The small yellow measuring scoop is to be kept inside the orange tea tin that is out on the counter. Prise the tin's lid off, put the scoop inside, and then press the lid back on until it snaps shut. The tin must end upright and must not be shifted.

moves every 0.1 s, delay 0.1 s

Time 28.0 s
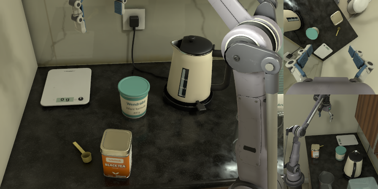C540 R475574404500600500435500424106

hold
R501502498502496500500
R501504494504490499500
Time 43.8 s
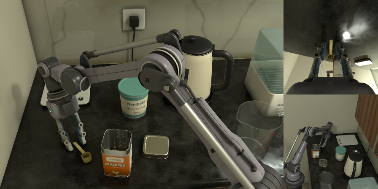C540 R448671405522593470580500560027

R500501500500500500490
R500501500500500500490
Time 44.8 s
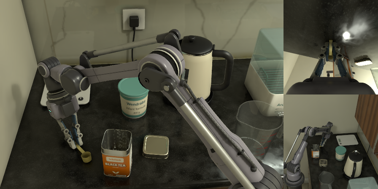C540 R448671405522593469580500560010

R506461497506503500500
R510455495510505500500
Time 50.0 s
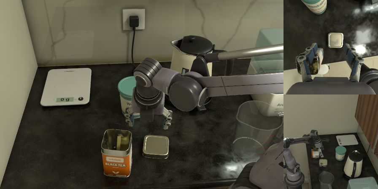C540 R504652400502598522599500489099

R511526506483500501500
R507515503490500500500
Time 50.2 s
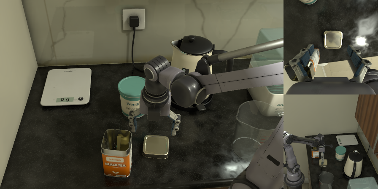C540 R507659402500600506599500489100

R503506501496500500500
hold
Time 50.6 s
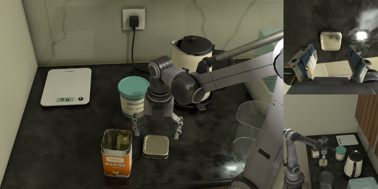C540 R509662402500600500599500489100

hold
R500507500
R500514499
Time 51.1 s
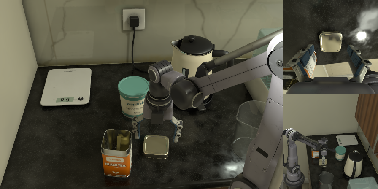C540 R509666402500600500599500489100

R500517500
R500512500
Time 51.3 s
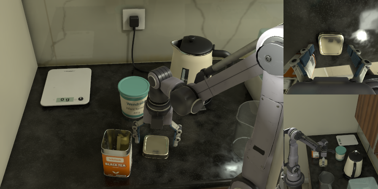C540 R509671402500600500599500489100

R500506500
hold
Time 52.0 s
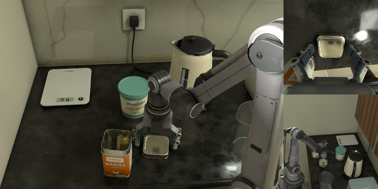C540 R509673402500600500599500489100

R500500500500500500460
R500500500500500500460
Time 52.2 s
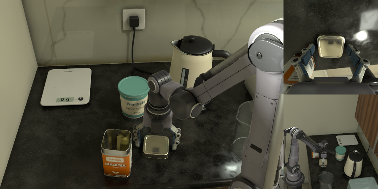C540 R509673402500600500599500490088

R500500500500500500490
R500500500500500500490
R500494500500500500490
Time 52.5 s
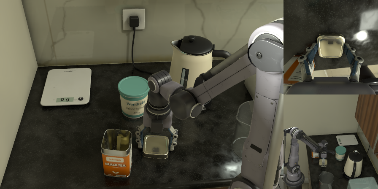C540 R509673402500600500599500490081

R500484500
R499473500
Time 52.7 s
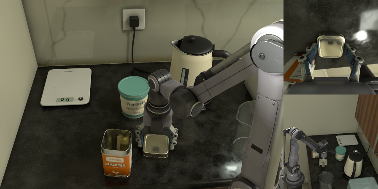C540 R509671402500600500599500490081

R498463499
R497456498
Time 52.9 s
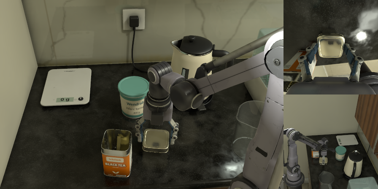C540 R508664402500600500599500490081

R495453497
R489456494
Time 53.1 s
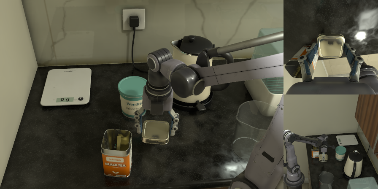C540 R508654402500600500599500490081

R480461488
R471471482
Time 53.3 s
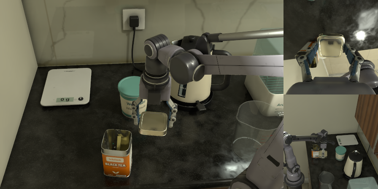C540 R505644400500600500599500490081

R464485477
R461494475
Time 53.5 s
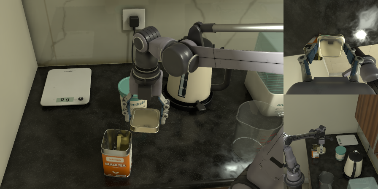C540 R498639396500600500599500490081

R463499476499501501500
R470500481
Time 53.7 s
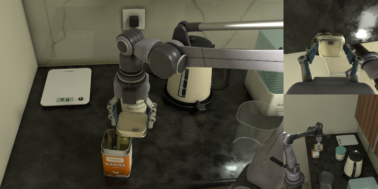C540 R488638389500600500599500489081

R478500486
R487500492
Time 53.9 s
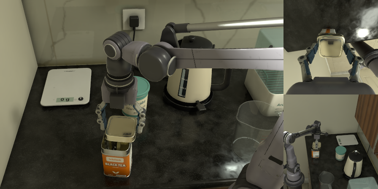C540 R483638387500600500599500489081

R495501497500500500500
hold
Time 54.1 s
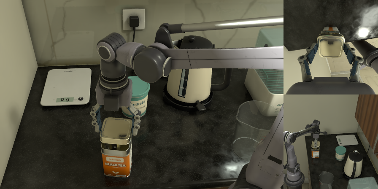C540 R481638385500600500599500489081

R500500500
hold
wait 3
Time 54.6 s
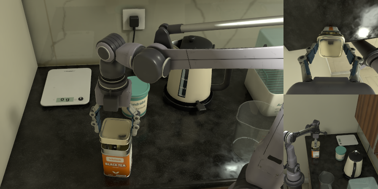C540 R481638385500600500599500489081

R503507502496500505500
R505513504492500510500
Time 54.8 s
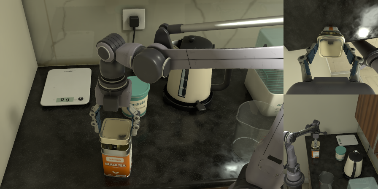C540 R482639386497600498599502489081

R504512503494500508500
R501508501
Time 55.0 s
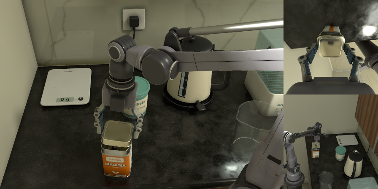C540 R482642386490599492599509488081

R500505500
R499503499
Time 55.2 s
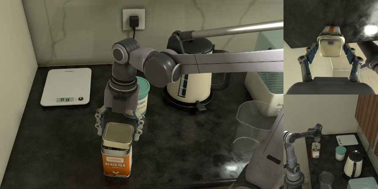C540 R482643386490599493599509488081

R498502498
R498500498
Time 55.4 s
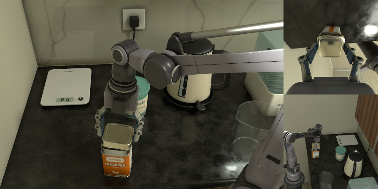C540 R482644386490599493599509489081

R498500498
R498500498
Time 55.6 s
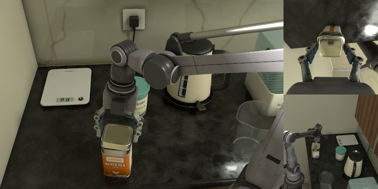C540 R482644385490599493599509489081

R498501499502500498500
R498502499504500495500
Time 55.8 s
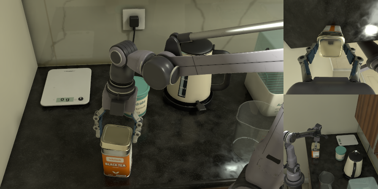C540 R481644385492599494599508489081

R499503499504500494500
R499504499504500494500
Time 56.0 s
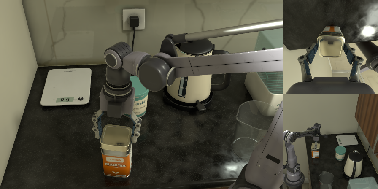C540 R481645385495600497599504489081

R500506500503500496500
R501506500
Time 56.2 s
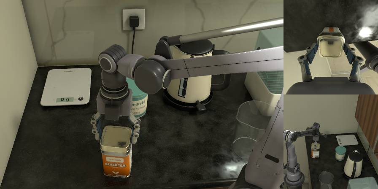C540 R481646385500600499599500489081

R501505501
R501503501
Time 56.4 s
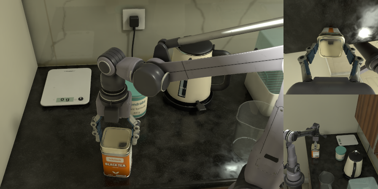C540 R481647385500600500599500489081

hold
hold
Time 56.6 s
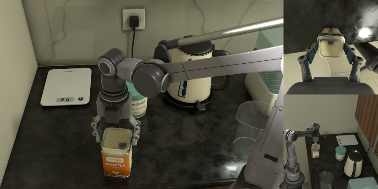C540 R481647385500600500599500489081

R500502500
R500504500
R500505500
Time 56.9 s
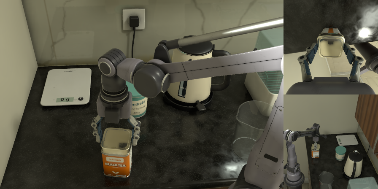C540 R481648385500600500599500489081

R501506500
R501507500
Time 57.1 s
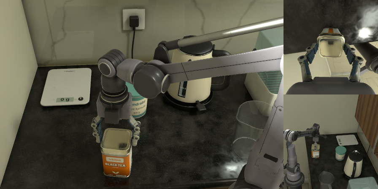C540 R481648385500600500599500489081

R501507501
hold
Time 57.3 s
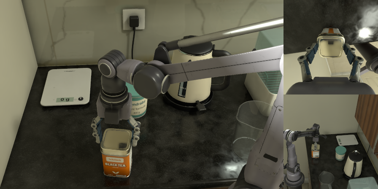C540 R481648385500600500599500489082

hold
R501505500
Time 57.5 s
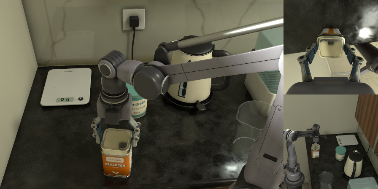C540 R481649385500600499599500489081

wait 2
R501503500
R501501500500500500519
R501500500
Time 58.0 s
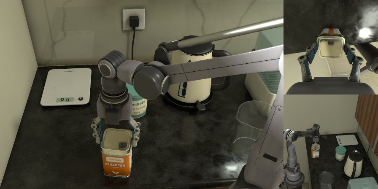C540 R481649385500600500599500489081

hold
hold
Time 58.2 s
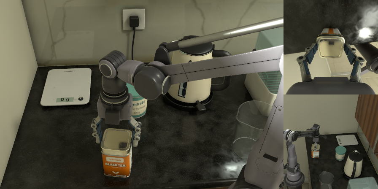C540 R481649385500600500599500489091

R500498500
R500488500
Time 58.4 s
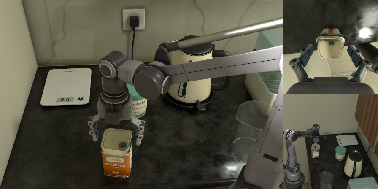C540 R481649385500600500599500489100

R500477500
R499466500
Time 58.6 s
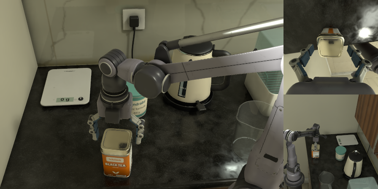C540 R481645385500600500599500489100

R499461500
R500467500
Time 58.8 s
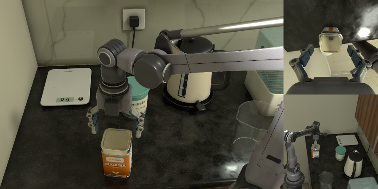C540 R481637385500600500599500489100

R500477500
R500489501
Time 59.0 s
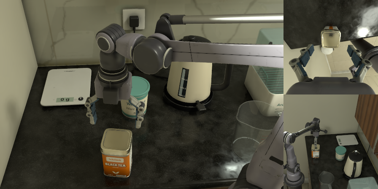C540 R481630385500600500599500489100

R500497500
R500500500
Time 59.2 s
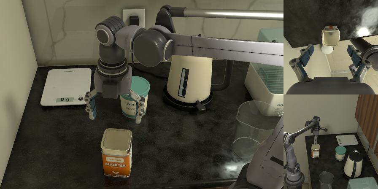C540 R481629385500600500599500489100

hold
hold
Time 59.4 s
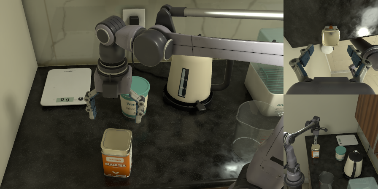C540 R481629385500600500599500489100

hold
hold
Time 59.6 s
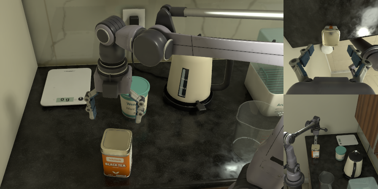C540 R481629385500600500599500489100

hold
hold
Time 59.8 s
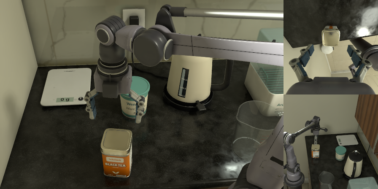C540 R481629385500600500599500489100

hold
hold
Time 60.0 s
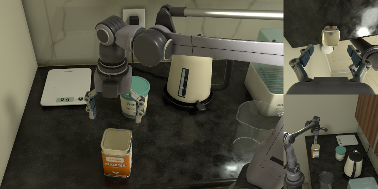C540 R481629385500600500599500489100

done
